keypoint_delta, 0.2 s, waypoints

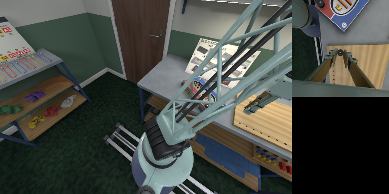R 609 487 307, 2 100 -1, 69 0 72, 27. Base. Camera 595, 0 77 63, 100 0 0

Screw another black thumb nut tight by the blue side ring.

R464495536517500521475500486 B500500500
